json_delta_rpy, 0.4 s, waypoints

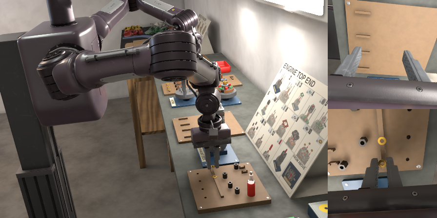R 440 -134 36, 0 0 -100, -100 -1 0, 13. L 454 254 129, 0 0 -100, 100 1 0, 69. Base. Camera 278 -1108 630, 3 93 -38, 99 -8 -11

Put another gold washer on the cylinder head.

{"right": {"position": {"x": 30.0, "y": 59.8, "z": 137.1}, "rotation": {"roll": -0.1, "pitch": 0.2, "yaw": 0.0}, "grip": 0.08}, "left": {"position": {"x": -0.3, "y": 0.2, "z": 0.0}, "rotation": {"roll": 0.0, "pitch": 0.0, "yaw": -0.1}}, "base": {"forward": 0.0, "left": 0.2, "turn_left": 0.0}}
